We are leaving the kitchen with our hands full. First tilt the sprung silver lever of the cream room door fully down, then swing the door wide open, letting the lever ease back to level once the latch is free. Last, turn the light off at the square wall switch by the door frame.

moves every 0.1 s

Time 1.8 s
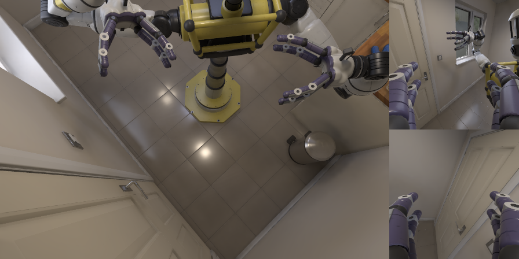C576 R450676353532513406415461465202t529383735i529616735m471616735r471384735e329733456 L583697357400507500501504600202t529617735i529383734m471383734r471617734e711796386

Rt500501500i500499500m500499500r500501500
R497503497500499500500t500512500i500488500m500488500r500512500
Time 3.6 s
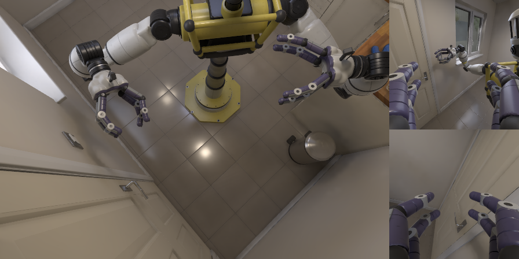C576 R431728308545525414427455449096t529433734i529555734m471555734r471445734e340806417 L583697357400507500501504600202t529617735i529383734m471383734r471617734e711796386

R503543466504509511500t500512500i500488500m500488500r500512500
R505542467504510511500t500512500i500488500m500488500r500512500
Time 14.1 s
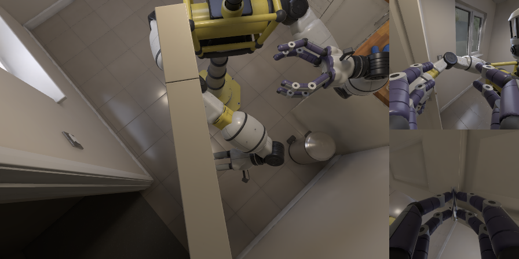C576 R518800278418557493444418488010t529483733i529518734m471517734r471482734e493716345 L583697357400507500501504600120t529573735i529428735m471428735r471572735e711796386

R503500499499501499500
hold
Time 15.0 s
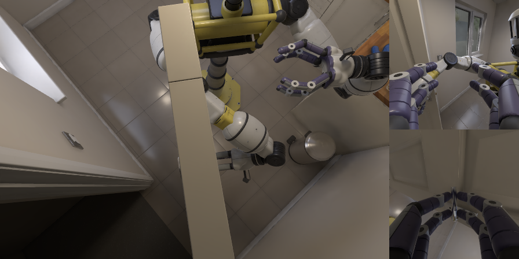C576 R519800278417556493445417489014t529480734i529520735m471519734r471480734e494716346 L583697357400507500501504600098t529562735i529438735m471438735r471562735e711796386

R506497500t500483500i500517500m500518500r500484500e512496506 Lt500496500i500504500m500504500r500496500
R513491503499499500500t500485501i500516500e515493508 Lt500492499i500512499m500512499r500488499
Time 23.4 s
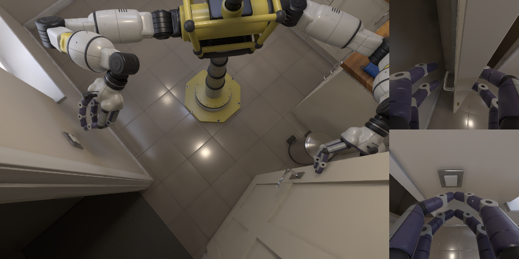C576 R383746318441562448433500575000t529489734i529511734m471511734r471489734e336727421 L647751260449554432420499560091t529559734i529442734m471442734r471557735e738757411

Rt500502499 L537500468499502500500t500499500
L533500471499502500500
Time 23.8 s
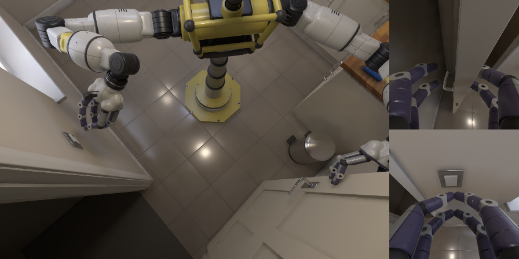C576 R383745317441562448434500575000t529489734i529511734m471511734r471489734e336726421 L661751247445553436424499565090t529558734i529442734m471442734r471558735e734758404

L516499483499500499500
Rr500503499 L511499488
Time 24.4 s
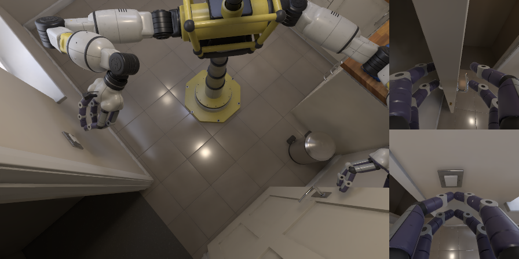C576 R383745317441562448434500575000t529489734i529511734m471511734r471488734e336726421 L667751241444553436425500566090t529558734i529442734m471442734r471558735e730757400

hold
hold
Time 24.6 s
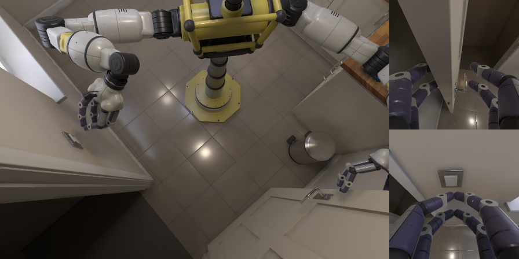C576 R383745317441562448433500575000t529489734i529512734m471511734r471488734e336726421 L667751241444553436425500566090t529558734i529442734m471442734r471558735e730757399

hold
R497500495 Lt500505500i500495500m500496500r500505500
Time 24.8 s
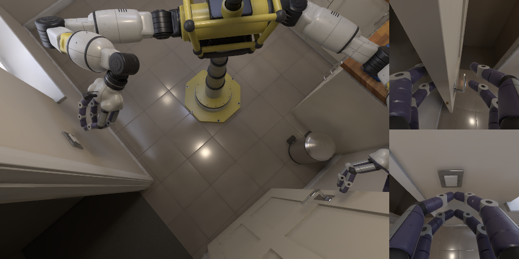C576 R383745317441562448433500575000t529489734i529512734m471511734r471488734e336726421 L667751241445553436424500565090t529558734i529442734m471440734r471558735e730757399

R494500488 Lm500496500
R491500482500499500500 L501500501m500496500
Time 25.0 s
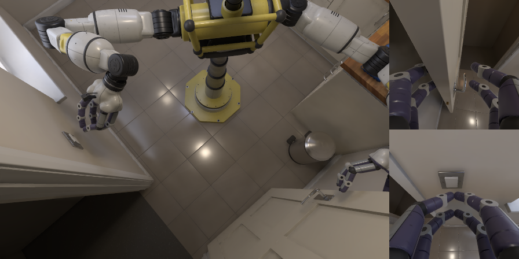C576 R382745315441562448434500575000t529489734i529512734m471511734r471488734e336727421 L667751241445553436424500565097t529561734i529439734m471438734r471561735e730757400

R491499480 L503499503m500498500
R491499482m500498499 L507498507
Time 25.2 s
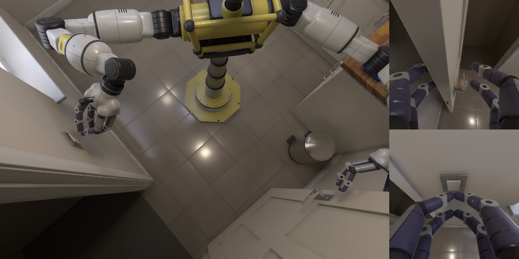C576 R380745311441562448433499574000t529489734i529512734m471511734r471488734e336727420 L668751241445553436424500565099t529563734i529438734m471437734r471562735e730757400

R491499485 L511498511
R492500489 L518498517
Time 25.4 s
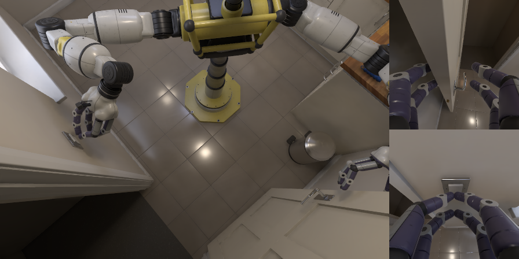C576 R378745308442562448433499574000t529489734i529512734m471511734r471489734e337727419 L670750243445553436424500565100t529563734i529438734m471437734r471562735e732757402

R493499493 L523496523
R495499495 L526495527
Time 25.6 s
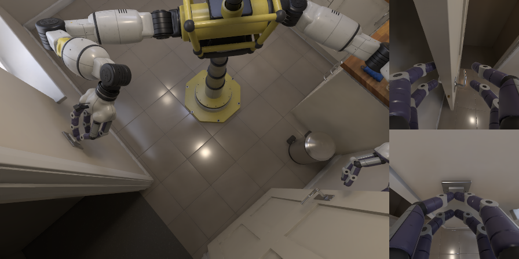C576 R376745306442562448433499574000t529489734i529512734m471511734r471489734e336728419 L673750246445553435424500565100t529563734i529438734m471437734r471562735e735758407

R496499496 L527495527
R497500497 L526495525
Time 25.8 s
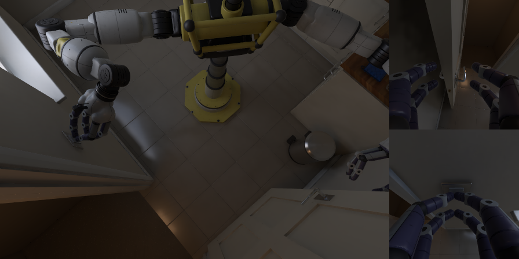C576 R375745305442562447433500574000t529489734i529512734m471511734r471489734e336728419 L680748254445553435424501565100t529563734i529438734m471437734r471562735e739759412

Rt500505498i500493497m500493497r500507497 L523496523
R500500501t500511495i500484493m500484493r500516493 L517497518
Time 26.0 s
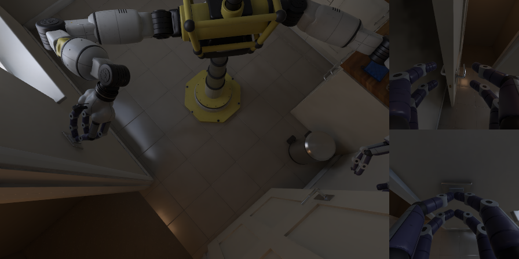C576 R375745305442562447433500574000t529489734i529511734m471511734r471489734e336728420 L685747259445553435424500565100t529563734i529438734m471437734r471562735e741759417

R504501504t500517492i500476488m500476488r500524488e500496502 L511498511
R510501509i500476489r500524489 L505500505
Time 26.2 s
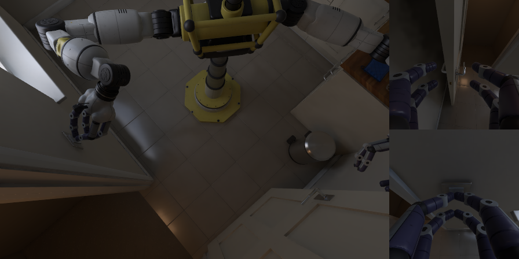C576 R376745306442562447433500574000t529491733i529510734m471510734r471490734e336728420 L688747261445553435424500565100t529563734i529438734m471437734r471562735e743759419

R514500513t500516493m500477489
R511500509500500500500t500516493m500477489
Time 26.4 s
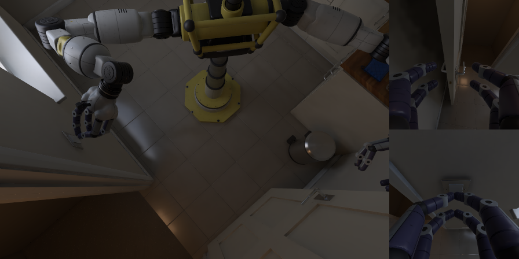C576 R378745308442561447433500574000t529491733i529510733m471510734r471490733e336727420 L689747262445553436424500565100t529563734i529438734m471437734r471562735e743759419

R504500503
Rt500517493i500476489m500476489r500524489
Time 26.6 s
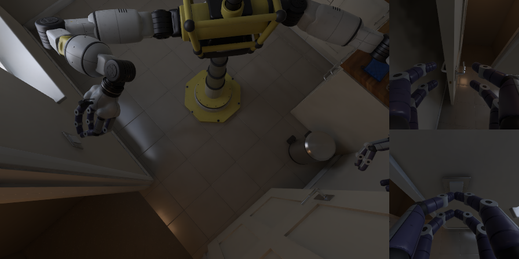C576 R380745309441561446433500574000t529491734i529510734m471510734r471490733e337726420 L689747262445553436424500565100t529563734i529438734m471437734r471562735e743759419

hold
R502500501t500513494i500480491m500481491r500519491
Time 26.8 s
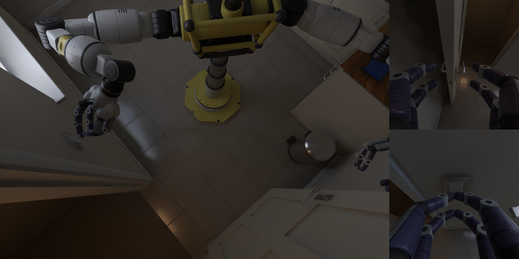C576 R380745309442561447433500574000t529492734i529511734m471510734r471490734e337726420 L688747262445553436424500565100t529563734i529438734m471437734r471562735e743759419

R509497508t500502497i500492495m500492495r500507495
R517494516t500484499i500513499m500514499r500486499
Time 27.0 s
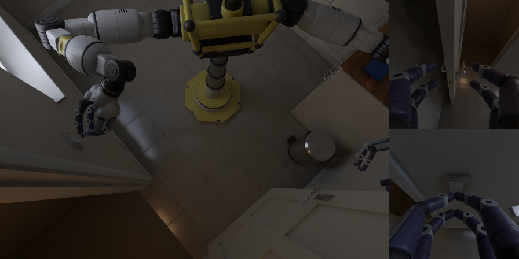C576 R381745310442562447433500574000t529491734i529511734m471510734r471490734e337726419 L688747262445553436424500565100t529563734i529438734m471437734r471562735e743759419

R525491523t500480500i500528501m500528501r500472501
R529491526t500473501i500529502m500529502r500471502e509476498
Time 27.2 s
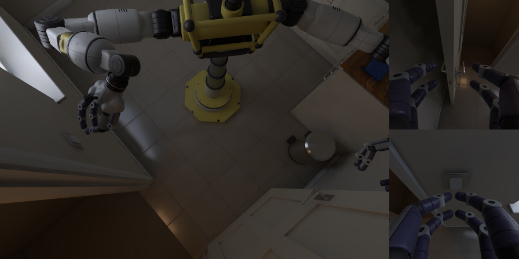C576 R386743315442561446432500574017t529478733i529521733m471521733r471479733e338723419 L688747262445553436424500565100t529563734i529438734m471437734r471562735e743759419

R528491525t500482501i500519502r500481502e511469502
R526491523i500506500m500507500e512467504
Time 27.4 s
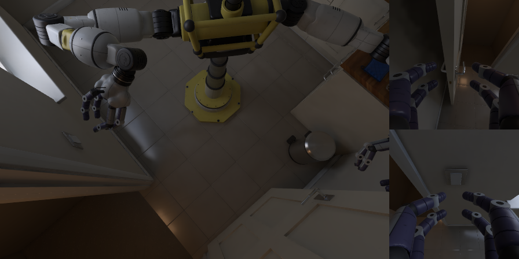C576 R393741320441560446432501574049t529463734i529538735m471538735r471462734e340717419 L688747262445553436424500565100t529563734i529438734m471437734r471562735e743759419

R520493518m500501500r500499500e510474503
R512496511t500500501e507482502
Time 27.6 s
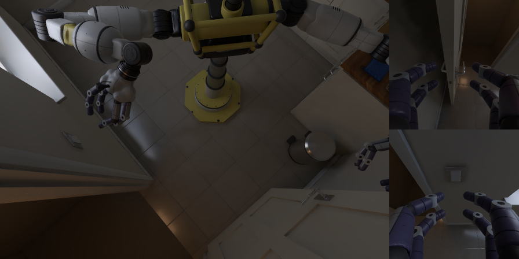C576 R397739325441560446433501574053t529461734i529539735m471540734r471461735e342712420 L689747262445553436424500565100t529563734i529438734m471437734r471562735e743759419

R506499506t500501500m500499500e504490501
Rt500501500r500501500
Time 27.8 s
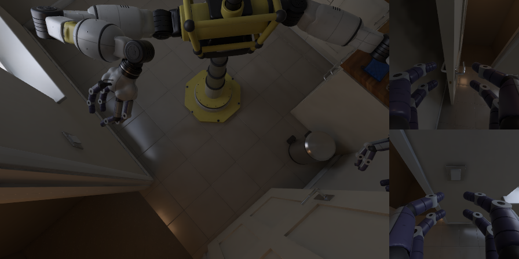C576 R399739326441561446433500574053t529461735i529539734m471539734r471461734e343709420 L689747262445553436424500565100t529563734i529438734m471437734r471562735e743759419

Ri500499500
Rt500501500m500499500
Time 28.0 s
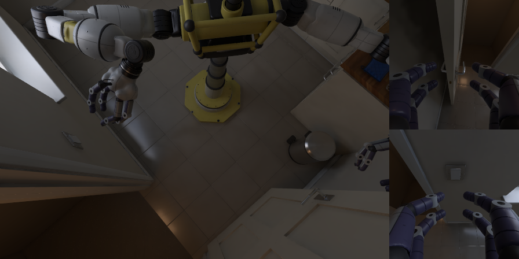C576 R399739326441561447433500574052t529461734i529539734m471539734r471461734e343709420 L689747262445553436424500565100t529563734i529438734m471437734r471562735e743759419

Rr500501500
hold
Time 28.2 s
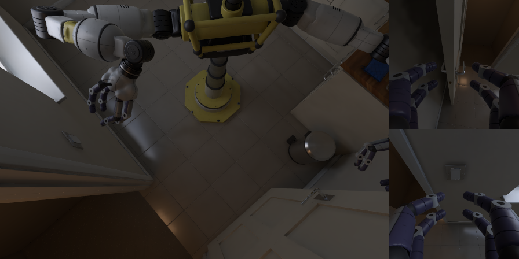C576 R399739326442561447433500574051t529462734i529538734m471538734r471462734e343709420 L688747262445553436424500565100t529563734i529438734m471437734r471562735e743759419

hold
hold
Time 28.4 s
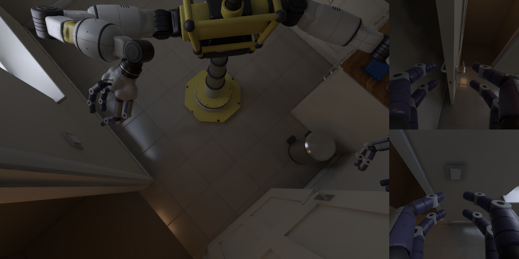C576 R399739326442561447433500574050t529462734i529538734m471538734r471462734e343709420 L689747262445553436424500565100t529563734i529438734m471437734r471562735e743759419

hold
hold
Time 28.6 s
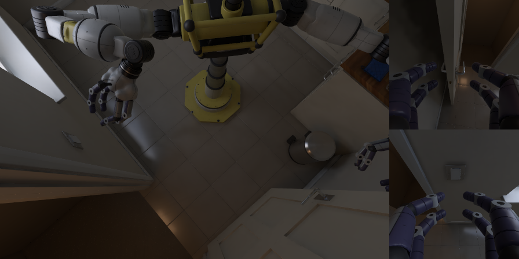C576 R399739326442561447433500574050t529462734i529538734m471538734r471462734e343709420 L689747262445553436424500565100t529563734i529438734m471437734r471562735e743759419

hold
hold
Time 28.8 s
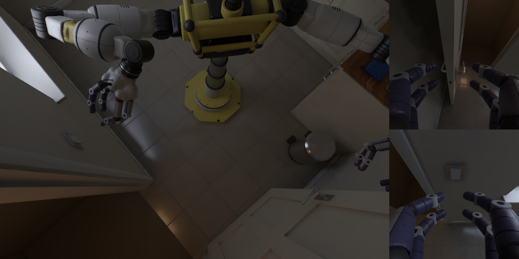C576 R399739326442561447433500574050t529462734i529538734m471538734r471462734e343709420 L689747262445553436424500565100t529563734i529438734m471437734r471562735e743759419

done
